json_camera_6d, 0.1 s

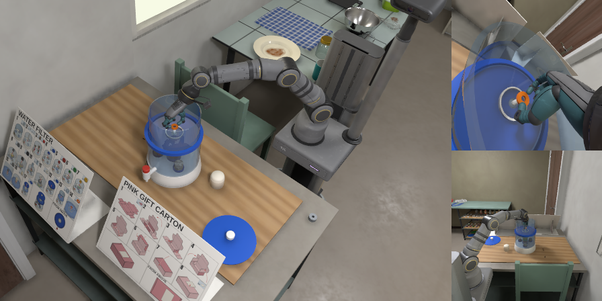R -192 -89 1485, -11 65 75, -85 33 -42, 13, tips 14 21 91, 14 56 91, 5 38 54. Base. Camera 1317, 11 -65 -75
{"arm": {"position": [-0.192, -0.089, 1.485], "rotation": [0.522, 0.683, -0.512, -0.846, 0.335, -0.415], "gripper": 0.013, "thumb": [0.014, 0.021, 0.091], "index": [0.014, 0.056, 0.091], "middle": [0.005, 0.038, 0.054]}, "base": [0.000, 0.000, 0.000]}

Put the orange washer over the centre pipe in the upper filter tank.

{"arm": {"position": [-0.192, -0.084, 1.489], "rotation": [0.522, 0.682, -0.512, -0.845, 0.334, -0.417], "gripper": 0.000, "thumb": [0.015, 0.025, 0.089], "index": [0.015, 0.052, 0.090], "middle": [0.005, 0.038, 0.054]}, "base": [0.000, 0.000, 0.000]}
